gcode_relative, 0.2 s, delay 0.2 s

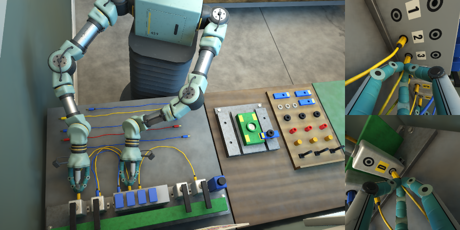R 799 -218 43, 87 17 -47, -42 -24 -87, 0, tips 0 -10 145, 6 1 149, -8 1 149. L 740 -23 42, 93 12 -36, 30 34 89, 1, tips 0 11 144, 7 -1 148, -8 -1 148. Base. Camera 926 43 1134, -44 6 -90, -15 98 13

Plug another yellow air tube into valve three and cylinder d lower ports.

T1 G91 G1 X4.9 Y3.1 Z1.3 A0.0 B0.0 C0.0 S10.1
T1 M100 (thumb) 0.0 -2.3 1.1
T1 M100 (index) 2.5 1.1 2.5
T1 M100 (middle) -3.0 1.1 2.5
T2 G91 G1 X5.2 Y4.4 Z1.0 A0.0 B0.0 C0.0 S9.5
T2 M100 (index) 0.0 1.0 -1.0
